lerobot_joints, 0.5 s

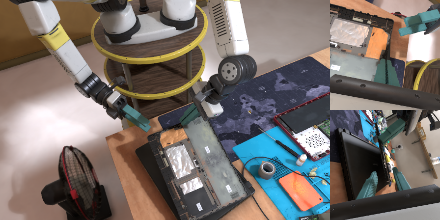R joints 28 50 4 128 115 67 -88, 612 -121 134, 73 64 -24, 28 4 96, 40. L joints -11 50 -15 86 38 62 83, 633 9 138, -17 -50 -85, -94 -17 29, 3. Camera 1109 -110 781, -64 8 -76, 22 97 -8
{"right_j1.pos": 28.4, "right_j2.pos": 50.0, "right_j3.pos": 4.1, "right_j4.pos": 128.4, "right_j5.pos": 114.7, "right_j6.pos": 66.8, "right_j7.pos": -88.0, "right_grip.pos": 37, "left_j1.pos": -11.5, "left_j2.pos": 49.5, "left_j3.pos": -15.5, "left_j4.pos": 86.0, "left_j5.pos": 37.6, "left_j6.pos": 62.4, "left_j7.pos": 82.6, "left_grip.pos": 2}

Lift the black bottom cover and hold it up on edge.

{"right_j1.pos": 23.1, "right_j2.pos": 54.5, "right_j3.pos": 7.0, "right_j4.pos": 122.0, "right_j5.pos": 121.4, "right_j6.pos": 63.5, "right_j7.pos": -87.4, "right_grip.pos": 37, "left_j1.pos": -11.5, "left_j2.pos": 49.5, "left_j3.pos": -15.4, "left_j4.pos": 86.1, "left_j5.pos": 37.7, "left_j6.pos": 62.4, "left_j7.pos": 82.6, "left_grip.pos": 0}
